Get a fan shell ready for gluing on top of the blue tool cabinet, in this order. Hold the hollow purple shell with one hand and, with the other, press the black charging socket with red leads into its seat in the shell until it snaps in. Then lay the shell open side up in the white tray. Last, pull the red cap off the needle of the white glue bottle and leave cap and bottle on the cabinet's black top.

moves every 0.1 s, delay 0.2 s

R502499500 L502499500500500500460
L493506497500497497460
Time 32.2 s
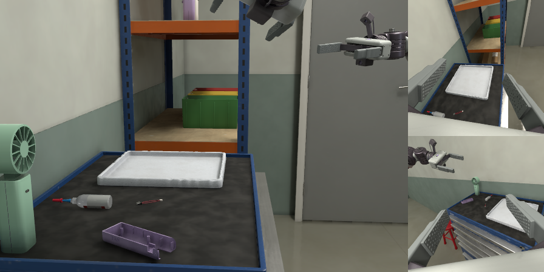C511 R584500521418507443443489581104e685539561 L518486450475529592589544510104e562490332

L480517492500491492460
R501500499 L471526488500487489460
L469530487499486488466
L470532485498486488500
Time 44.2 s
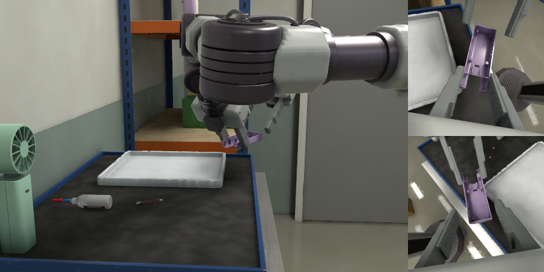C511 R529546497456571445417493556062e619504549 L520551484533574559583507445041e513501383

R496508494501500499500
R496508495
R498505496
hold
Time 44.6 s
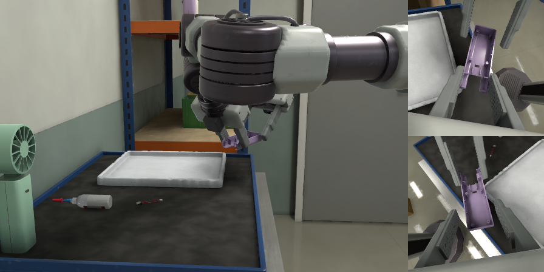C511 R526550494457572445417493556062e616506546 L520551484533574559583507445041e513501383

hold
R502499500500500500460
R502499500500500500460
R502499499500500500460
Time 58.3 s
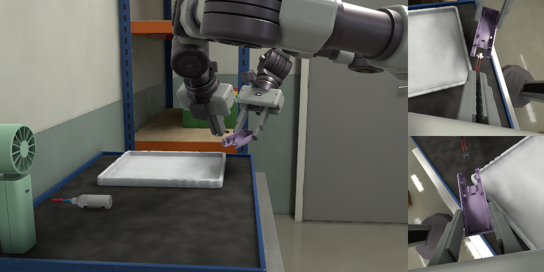C511 R525553506461574445414493551040e615501545 L511547482527578556585507449004e515484383

L511512518
L508508512
hold
hold
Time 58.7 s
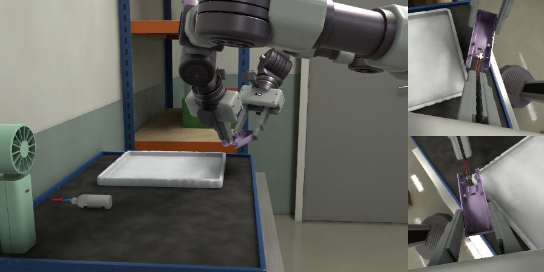C511 R525553506461574445414493551040e615501545 L515551489528578555584507447004e513484389

hold
hold
hold
R503499500
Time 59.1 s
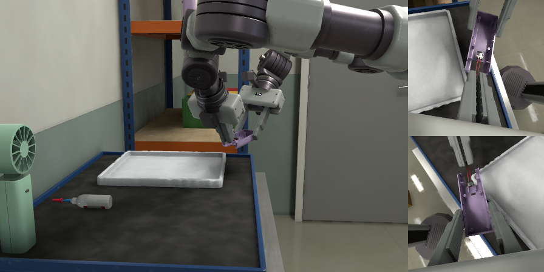C511 R525553505461574445414493551040e615501545 L516552490528578556585507447004e513485390

hold
hold
hold
L502502500500499501500
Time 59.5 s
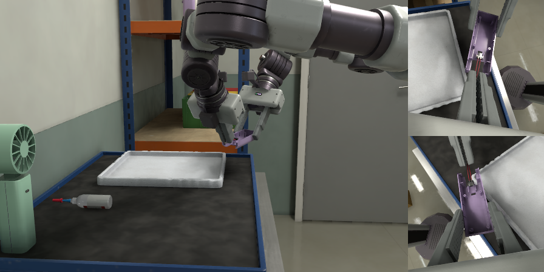C511 R525553506461574445414493551040e615501545 L516552490528578555585507447004e512485390

L502506500500498501500
L502508500
L502507500500499500500
L502504500
hold
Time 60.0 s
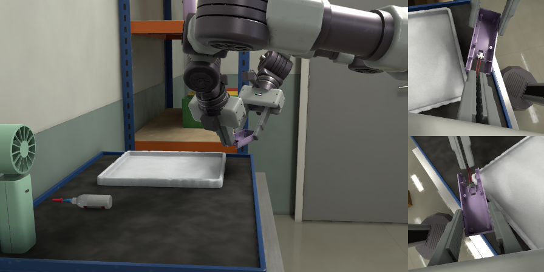C511 R525553506461574445414493551040e615501545 L516554491527578556585508449004e512485390

hold
L502498499497499501500e500491508
L502496499495498502500e500487511
L502493498495499503500e500490510
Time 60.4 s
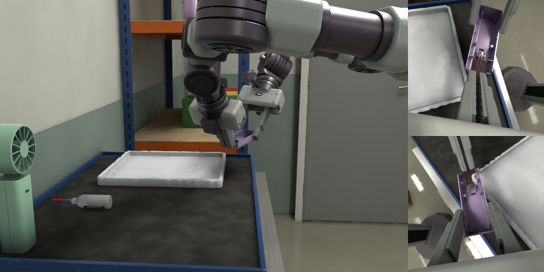C511 R525553505461574445414493551040e615501545 L516555491527578556586508449004e512486390

R503499500 L502492498
hold
hold
hold
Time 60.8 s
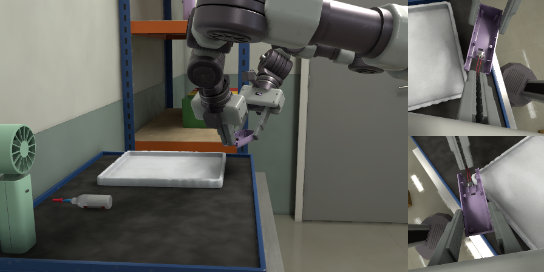C511 R525553506461574445414493551040e615501545 L516554490524582552586507450004e513482392

hold
hold
L502501501496499503500
L502503502492499505500
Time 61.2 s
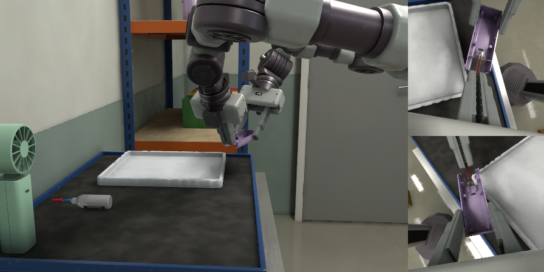C511 R525553505461574445414493551040e615501545 L516553490524582552586507450004e513482392

L502505503493500505500
L502506502
hold
L501502498
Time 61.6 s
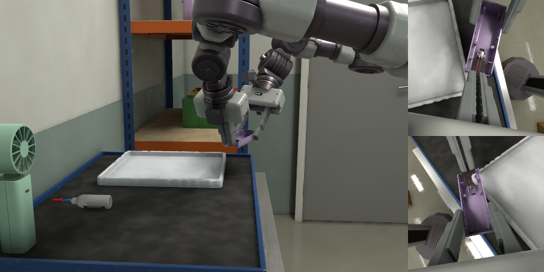C511 R526553506461574445414493551040e615501545 L516555491519587545586507450004e512479398

hold
hold
hold
L502500499497499501500
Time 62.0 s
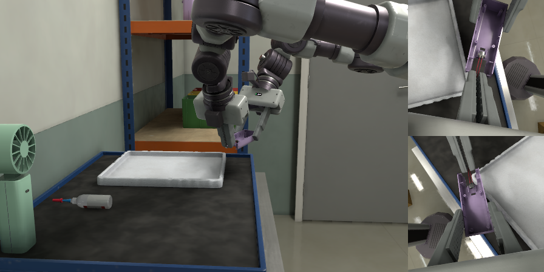C511 R525553505462574445414493551040e614501545 L516556490519587546586508450004e512480397

L502499497496499502500
L502497497
L502495498
hold
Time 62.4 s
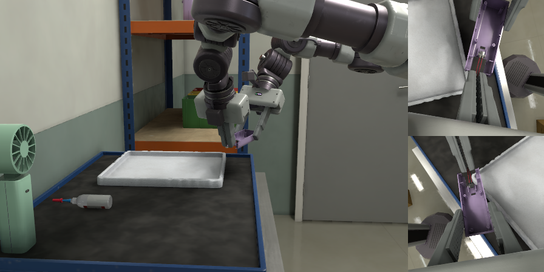C511 R525553506461574445414493551040e615501545 L516556490517589543586507450004e512478399

hold
hold
L501499500495500503500
L501500501492499506500
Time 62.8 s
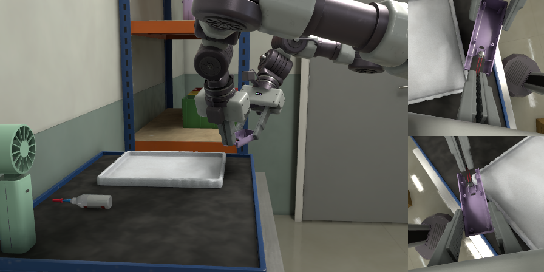C511 R525553505461574445414493551040e615501545 L516555490517589543586507450004e512478398

L502502502494499505500
L502504501
L501503499
L501501499
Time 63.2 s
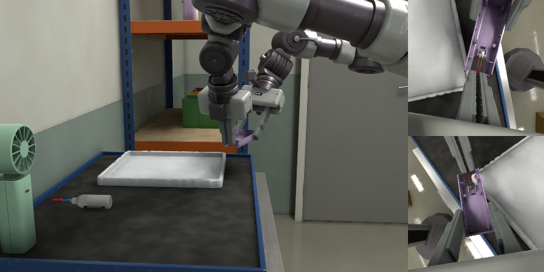C511 R526553506461574445414493551040e615501545 L516556490512593536586508450004e512475404

hold
hold
hold
hold
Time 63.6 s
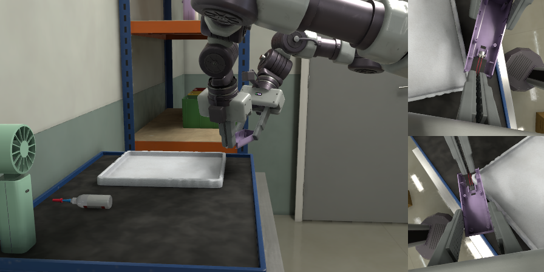C511 R525553505461574445414493551040e615501545 L516556490512592536587508450004e512475404

L503499502
L504499503
L505499505
L505499506
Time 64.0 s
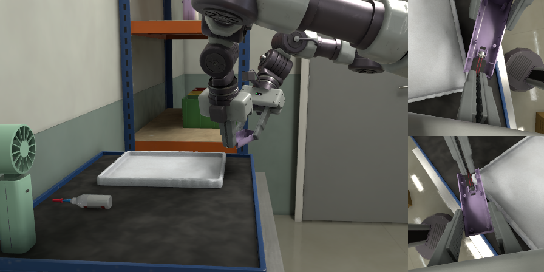C511 R525553506461574445414493551040e615501545 L516556491512592536586508450004e512475404

L505498506
L505498505
hold
hold
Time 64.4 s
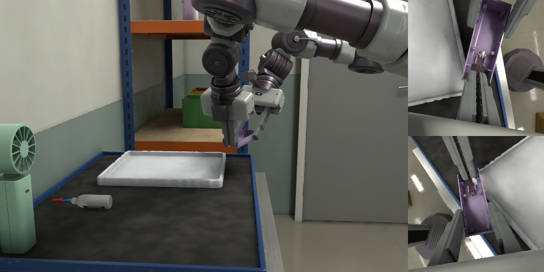C511 R525553506461574445414493551040e615501545 L518556493512593536586508450004e512475407

L500499497
L499499495
L498499493
L497500493
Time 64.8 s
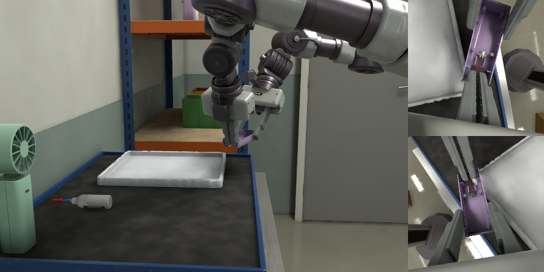C511 R525553506461574445414493551040e615501545 L517556492512592536586508450004e512475406

L497500493
L498499494
L499499496
L501499498
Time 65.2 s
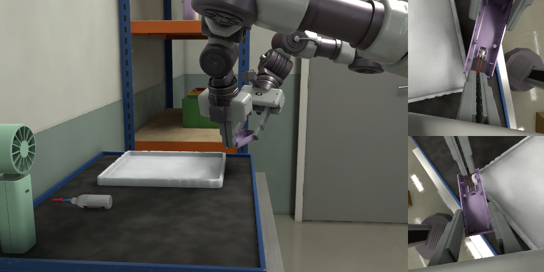C511 R525553505461574445414493551040e615501545 L516556490512592536586508450004e512476404

hold
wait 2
L502495500501498499500
L503492500503496499500
L503491499503497499500
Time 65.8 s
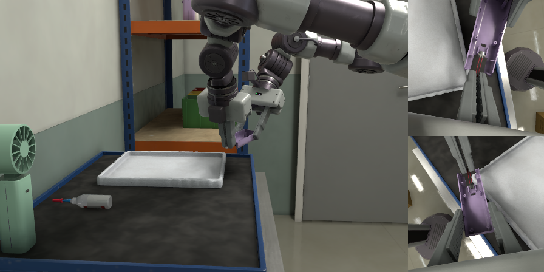C511 R525553506461574445414493551040e615501545 L516556489512592536587508451004e512476403

L502491498
hold
hold
hold
